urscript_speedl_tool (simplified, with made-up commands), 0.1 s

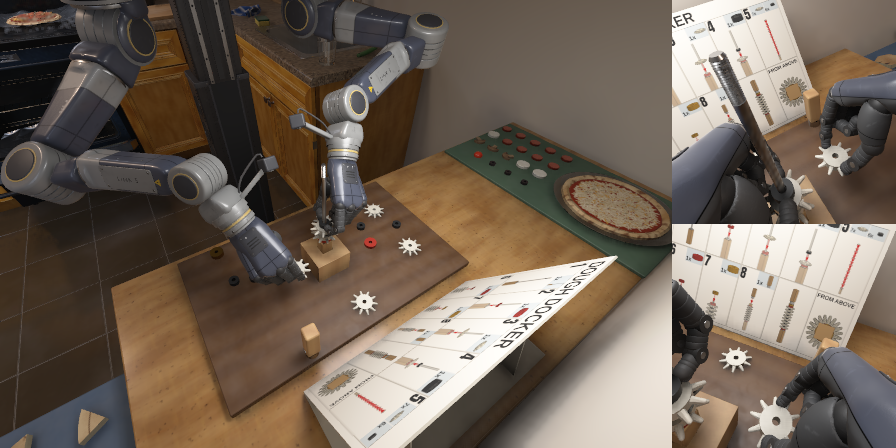R -70 484 340, 34 91 22, 54 0 -84, 18, tips 15 21 125, 15 65 127, 7 44 66, -10 42 59, -22 41 53. L -18 444 415, -37 91 -17, -42 0 91, 10, tips 18 -29 107, 18 -63 108, 6 -44 67, -10 -42 59, -21 -41 53. Base. Camera 584, 1 72 69, 100 -2 0

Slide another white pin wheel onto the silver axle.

right: speedl(in_tool([0.072, -0.021, -0.118, 0.00, 0.00, 0.00]), a=5)
right: rq_move(246)
right: set_thumb([0.000, 0.000, 0.000])
right: set_index([0.000, 0.000, 0.000])
right: set_middle([0.000, 0.000, 0.000])
right: set_ring([0.000, 0.000, 0.000])
right: set_little([0.000, 0.000, 0.000])
left: speedl(in_tool([-0.015, -0.002, -0.014, 0.00, 0.00, 0.00]), a=5)
left: rq_move(214)
left: set_thumb([-0.010, 0.021, 0.001])
left: set_index([-0.010, -0.016, -0.001])
left: set_middle([0.000, 0.000, 0.000])
left: set_ring([0.000, 0.000, 0.000])
left: set_little([0.000, 0.000, 0.000])
set_base([0.000, 0.000, 0.00])
